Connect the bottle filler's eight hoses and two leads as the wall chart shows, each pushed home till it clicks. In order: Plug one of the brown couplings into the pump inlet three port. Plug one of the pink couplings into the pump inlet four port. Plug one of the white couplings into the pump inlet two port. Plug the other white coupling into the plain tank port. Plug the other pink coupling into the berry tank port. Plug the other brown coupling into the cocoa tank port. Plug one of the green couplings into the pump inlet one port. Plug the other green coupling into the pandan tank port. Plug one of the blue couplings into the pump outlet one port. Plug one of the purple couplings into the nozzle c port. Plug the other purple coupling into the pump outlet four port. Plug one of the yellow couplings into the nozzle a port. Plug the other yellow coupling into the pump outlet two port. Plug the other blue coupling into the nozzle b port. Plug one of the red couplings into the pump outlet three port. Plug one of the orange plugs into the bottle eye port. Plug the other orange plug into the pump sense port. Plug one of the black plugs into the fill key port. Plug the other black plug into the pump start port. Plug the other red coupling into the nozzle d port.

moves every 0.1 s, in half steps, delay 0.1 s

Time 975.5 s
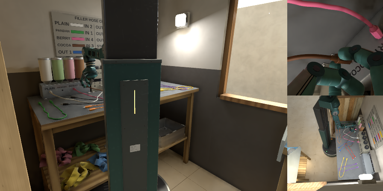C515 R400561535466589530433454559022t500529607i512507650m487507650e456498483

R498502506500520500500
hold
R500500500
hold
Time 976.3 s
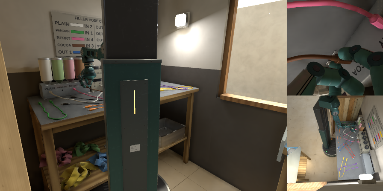C515 R400562537471589535444454569022t500529607i512507650m487507650e455498484

R490514510498504498500
R492512508496504498500
R494508508
R494502508
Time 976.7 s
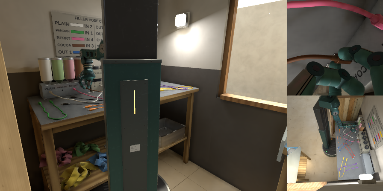C515 R398564539473590534445457571022t500529607i512507650m487507650e452497487

R496500506
R496500506
R496500506
R494498506
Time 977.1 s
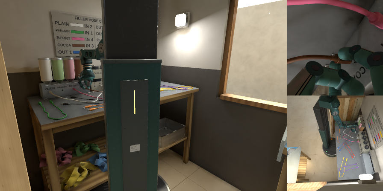C515 R397565540473590534445457572022t500529607i512507650m487507650e450496489

R496498506494500508500
R498500506490500512500
R496500506498500502500
R494500504508500492500
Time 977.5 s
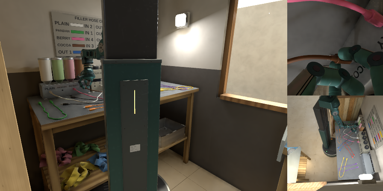C515 R396565541469590530447458573022t500529607i512507650m487507650e450495491

R494500504508500492500
hold
hold
R492498512494500508500
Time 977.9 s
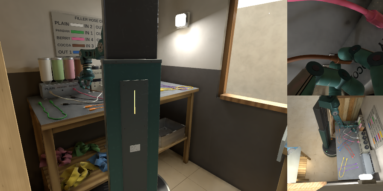C515 R396565541473590533445457572022t500529607i512507650m487507650e449495490

R487498520489500516500
R483496521498502506500
R479496519510502488500
R475496519519500481500
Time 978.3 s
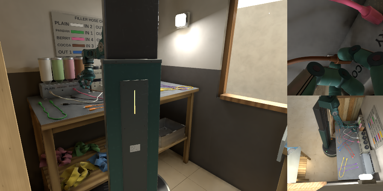C515 R395565543469591529447458574022t500529607i512507649m487507650e449494492

R473496523519500483500
R475496525506500498500
R475494529493500516500
R477494531487500524500
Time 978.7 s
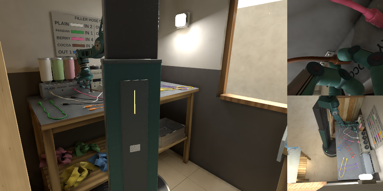C515 R395565543480591536442459571022t500529607i511506649m487508650e444493493

R477494531489500524500
R475496529504500506500
R471496527518500489500
hold
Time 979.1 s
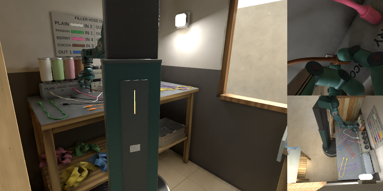C515 R395565543471591529446460574021t500529607i511506649m487508649e446493494

R475494527506500502500
R485494517502500506500
R492496510502500506500
R496498504
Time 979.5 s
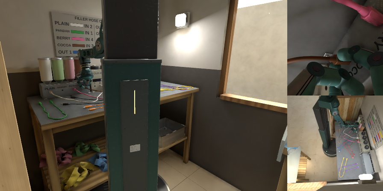C515 R394565544475591533444459572022t500529607i511506649m487508650e446493493

R500498500
hold
hold
Ri496498495m506496495
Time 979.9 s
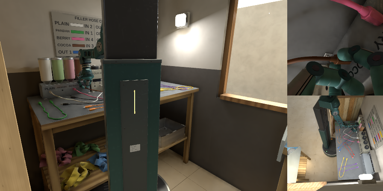C515 R394565543474590534445457572022t500529607i511507649m486508650e447494492

R500500502i511506498m489507498
Ri511506498
Ri511506497m489506497
R500500498t500500499i508505502m495503502
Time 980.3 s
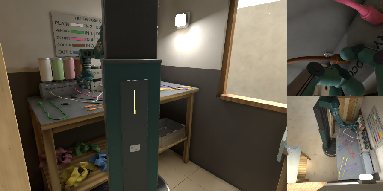C515 R394565544474590534445457572032t500529607i518510647m480511648e447494492

Ri502501504m501499504
Ri497498505m504498505
Ri496498504
Ri497498502
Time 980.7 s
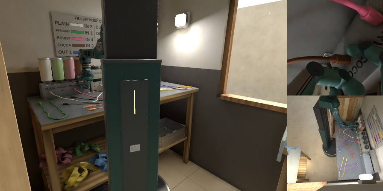C515 R394565544474590534445457572039t500529606i524514650m477514651e447494492

hold
hold
R505480486508500506500
R505458466516500513500
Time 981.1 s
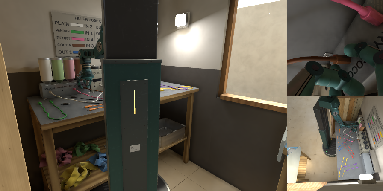C515 R394564543473590534445456571035t500529606i521512652m479512652e447494492

R488454440518500513500
R465458421514498511500
R449466410510498508500
R441478406506498504500
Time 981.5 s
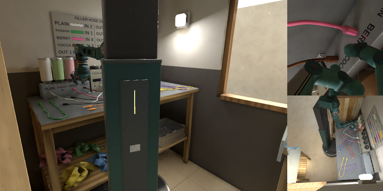C515 R390554530465583544449444565035t500529606i521512652m479512652e455499481

R439490406502498502500
R439498406500496502500
R442508404496496498500
R441518406490498494500
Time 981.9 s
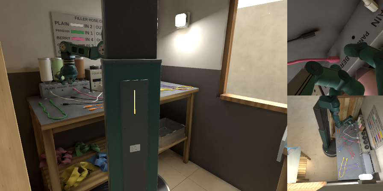C515 R376553509464582545449442563035t500529606i521512652m479512652e452499476

R441530412484498489500
R447538420482496487500
R458532438484496487500
R472522457486498491500
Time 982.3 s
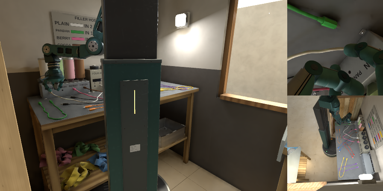C515 R365560490470588536443453568035t500529606i521512652m479512652e439494473

R487512477492500496500
hold
hold
hold
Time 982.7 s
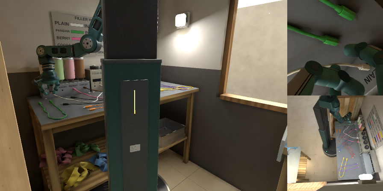C515 R362562486473591533442458569035t500529606i521512652m479512652e432491473

R502518496500498500500
R504534492500496500500
R506542492
R506540494
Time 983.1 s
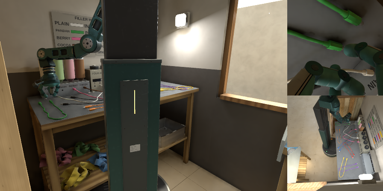C515 R363567485473591532440458568035t500529606i521512652m479512652e432491473

R502536498498498502500
R500528500
R500514500500500500500
hold
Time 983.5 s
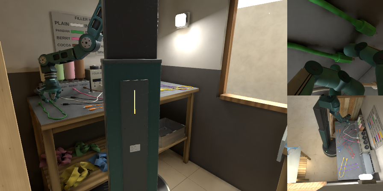C515 R363574484472591531440458568035t500529606i521512652m479512652e430490473

hold
hold
Ri485491498m515491498
Ri478487488m522487488
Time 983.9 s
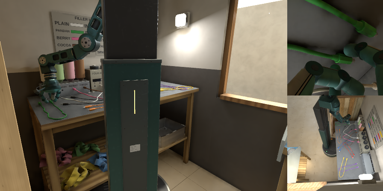C515 R363574484472591531440458568034t500529606i520512652m480512652e430490473

Ri477487486m523487486
Ri478487484m522487484
Ri478487484m522487484
hold
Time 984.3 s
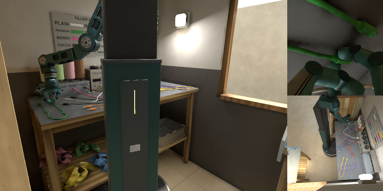C515 R363574484472591531440458568022t500529606i512507650m487507650e430490473

hold
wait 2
R500474500502500502500
R502448500504504502500
R512438502504520502500
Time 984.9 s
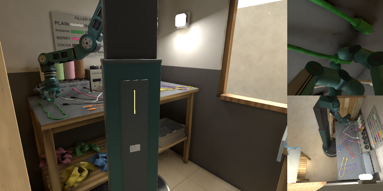C515 R363570484471590532441457568022t500529606i512507650m487507650e431491473

R522444507504538502500
R528466509502550502500
R532486511500558502500
R547494518500556500500
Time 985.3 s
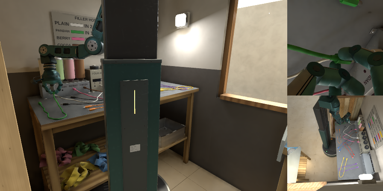C515 R368560486481589541464455582022t500529606i512507650m487507650e438494472

R561492524500550500500
R575492527500534500500
R581492529500518500500
R583492531500508500500
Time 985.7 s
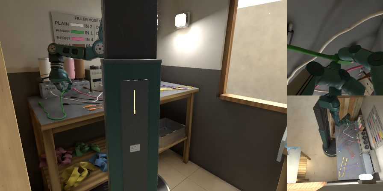C515 R383559491495589545491455589022t500529606i512507650m487507650e448497472

R583490533502504500500
R578488543506502498500
R574484555512504498500
R563480570518508501500
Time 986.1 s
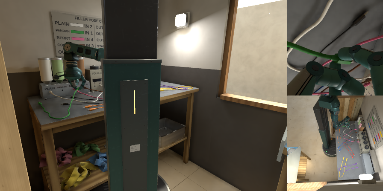C515 R400556500496588547494453588022t500529606i512507650m487507650e463500471

R553480586522510501500
R548486596516510499500
R546492598510510498500
R546500600504512500500
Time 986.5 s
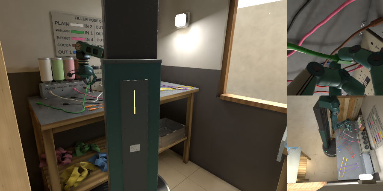C515 R413552519500582557500443582022t500529606i512507650m487507650e471501469

R546508600496512500500
R546516600488512500500
R541522594484508499500
R523522571486490499500
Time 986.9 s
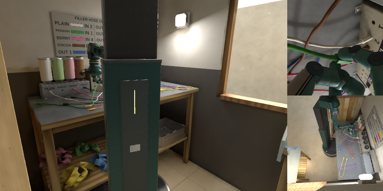C515 R423555540504585552507448585022t500529606i512507650m487507650e467501474

R502518542492470500500
R489514520496458500500
R484510509498456500500
R482506507498456500500
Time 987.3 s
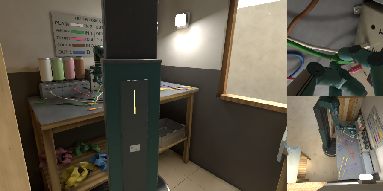C515 R423559548493588546487453587022t500529606i512507650m487507650e463499482

R482508507498454498500
R482508509498454498500
R480508509500456500500
R484508507500460500500
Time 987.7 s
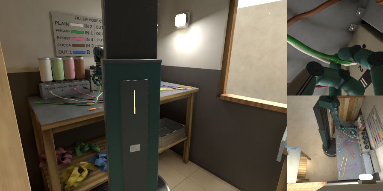C515 R419560550478589540458454579022t500529606i512507650m487507650e461499485

R488506506498466498500
R492502504498480498500
hold
hold
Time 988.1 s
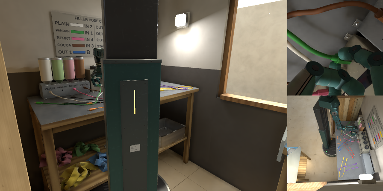C515 R416562551471589534443455569022t500529606i512507650m487507650e459498488

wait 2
R496504504
R492510508498500498500
R492512510
R492512510498500498500
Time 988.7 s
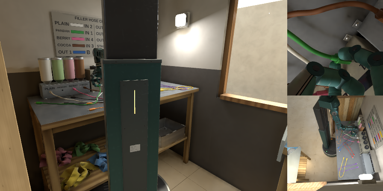C515 R415563551472590534443456569022t500529606i512507650m487507650e458497490

R494508510
R494502508498500500500
R496500506
R496500506
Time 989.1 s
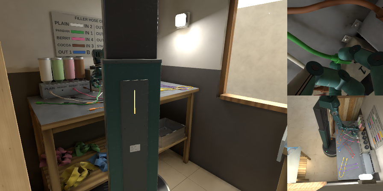C515 R414565553473591533442457570022t500529606i512507650m487507650e456496493

R496500506
R496498506
R496498506494500508500
R498500506490500512500
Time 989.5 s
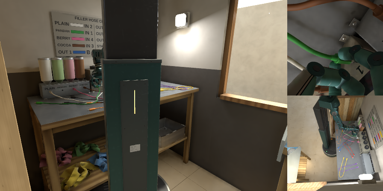C515 R413564555473591532443458570022t500529606i512507650m487507650e455496494

R496500506498500504500
R494500506508500492500
R494498506508500490500
hold
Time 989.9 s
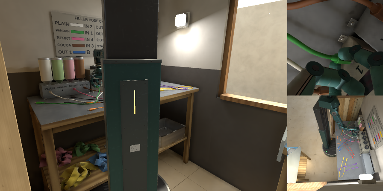C515 R412565555471591531443458571022t500529606i512507650m488507650e454495495

hold
R496500506502500500500
R496500506502500502500
R494500510494500510500
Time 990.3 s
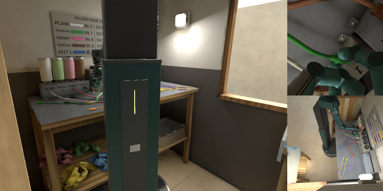C515 R412564555473591532443458570022t500529606i512507650m488507650e454495495

R491498514489500514500
R487498514506500494500
R486500511523500477500
R485498513515500487500
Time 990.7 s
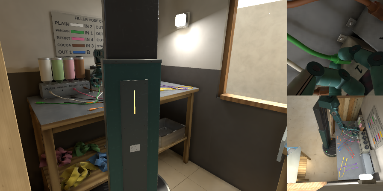C515 R412565555471591530443459571022t500529606i512507650m488507650e454495496

R492498512498500506500
R496498508494500512500
R500500504
R500500502
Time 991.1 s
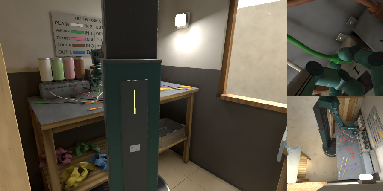C515 R411564556474591533443458570022t500529606i512507650m488507650e453495496

hold
hold
Ri511506499m489506499
Ri511506498m489506498
